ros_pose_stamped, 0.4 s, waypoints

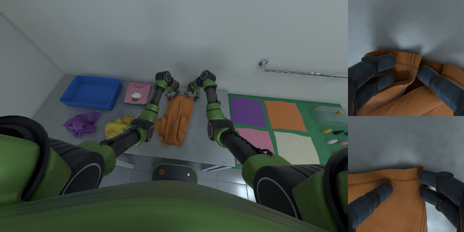R 676 -82 17, 0 0 -100, -14 -99 0, 30, tips 0 -24 145, 12 23 146, -12 23 146. L 666 68 22, -3 5 -100, 54 -84 -6, 24, tips 0 21 145, 12 -20 146, -12 -20 146. Base. Head 5 62. Camera 99 6 784, 46 4 -88, 9 -100 0
right_pose: {position: {x: 0.6758, y: -0.0817, z: 0.0174}, orientation: {x: -0.998, y: 0.069, z: -0.001, w: 0.002}}
right_gripper: {position: 0.0295}
right_thumb: {thumb_x: 0.0000, thumb_y: -0.0239, thumb_z: 0.1448}
right_index: {index_x: 0.0115, index_y: 0.0225, index_z: 0.1463}
right_middle: {middle_x: -0.0115, middle_y: 0.0229, middle_z: 0.1464}
left_pose: {position: {x: 0.6657, y: 0.0684, z: 0.0219}, orientation: {x: -0.959, y: -0.282, z: 0.009, w: 0.026}}
left_gripper: {position: 0.0239}
left_thumb: {thumb_x: 0.0000, thumb_y: 0.0212, thumb_z: 0.1452}
left_index: {index_x: 0.0115, index_y: -0.0197, index_z: 0.1465}
left_middle: {middle_x: -0.0115, middle_y: -0.0200, middle_z: 0.1465}
base: {forward: 0.0000, left: 0.0000, turn_left: 0.000}
head: {pan: 0.089, tilt: 1.083}

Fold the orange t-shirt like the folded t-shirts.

right_pose: {position: {x: 0.6755, y: -0.0786, z: 0.0153}, orientation: {x: -0.998, y: 0.070, z: 0.000, w: 0.000}}
right_gripper: {position: 0.0203}
right_thumb: {thumb_x: 0.0000, thumb_y: -0.0197, thumb_z: 0.1457}
right_index: {index_x: 0.0115, index_y: 0.0169, index_z: 0.1462}
right_middle: {middle_x: -0.0115, middle_y: 0.0163, middle_z: 0.1464}
left_pose: {position: {x: 0.6645, y: 0.0701, z: 0.0210}, orientation: {x: -0.959, y: -0.282, z: 0.009, w: 0.026}}
left_gripper: {position: 0.0124}
left_thumb: {thumb_x: 0.0000, thumb_y: 0.0155, thumb_z: 0.1452}
left_index: {index_x: 0.0115, index_y: -0.0128, index_z: 0.1465}
left_middle: {middle_x: -0.0115, middle_y: -0.0131, middle_z: 0.1465}
base: {forward: -0.0001, left: -0.0002, turn_left: 0.000}
